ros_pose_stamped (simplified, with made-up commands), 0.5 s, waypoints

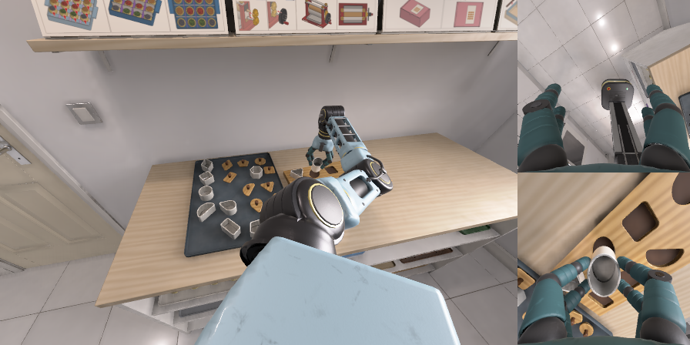R 35 -744 92, 0 0 -100, -99 12 0, 32, tips 19 -24 131, 19 24 131, -19 25 131, -19 -25 131. L 545 190 312, 0 0 -100, 0 -100 0, 112, tips 19 66 131, 19 -66 131, -19 -66 131, -19 66 131. Base. Head -70 42. Camera 80 -81 580, 25 -70 -67, -94 -34 0
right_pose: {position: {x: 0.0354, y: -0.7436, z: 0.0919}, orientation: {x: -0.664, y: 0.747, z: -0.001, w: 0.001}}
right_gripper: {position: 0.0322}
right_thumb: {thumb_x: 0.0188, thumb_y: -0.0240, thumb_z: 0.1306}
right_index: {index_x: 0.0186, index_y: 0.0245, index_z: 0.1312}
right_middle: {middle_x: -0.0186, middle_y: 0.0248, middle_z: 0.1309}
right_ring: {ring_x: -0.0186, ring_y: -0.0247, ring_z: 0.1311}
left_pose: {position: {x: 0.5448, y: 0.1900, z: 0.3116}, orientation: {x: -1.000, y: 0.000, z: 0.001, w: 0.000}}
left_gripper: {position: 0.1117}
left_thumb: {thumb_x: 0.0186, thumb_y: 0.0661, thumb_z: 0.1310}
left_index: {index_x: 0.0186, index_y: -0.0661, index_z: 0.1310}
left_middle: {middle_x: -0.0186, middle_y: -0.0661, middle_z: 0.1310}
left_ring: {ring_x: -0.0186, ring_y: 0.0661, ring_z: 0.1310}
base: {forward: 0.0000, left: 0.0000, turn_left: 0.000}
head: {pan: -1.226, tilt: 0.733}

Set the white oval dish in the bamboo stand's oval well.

right_pose: {position: {x: 0.0354, y: -0.7504, z: 0.0685}, orientation: {x: -0.668, y: 0.744, z: 0.005, w: -0.003}}
right_gripper: {position: 0.0178}
right_thumb: {thumb_x: 0.0186, thumb_y: -0.0118, thumb_z: 0.1271}
right_index: {index_x: 0.0186, index_y: 0.0061, index_z: 0.1250}
right_middle: {middle_x: -0.0186, middle_y: 0.0064, middle_z: 0.1247}
right_ring: {ring_x: -0.0186, ring_y: -0.0056, ring_z: 0.1248}
left_pose: {position: {x: 0.5447, y: 0.1899, z: 0.3117}, orientation: {x: -1.000, y: 0.000, z: 0.001, w: 0.000}}
head: {pan: -1.225, tilt: 0.733}
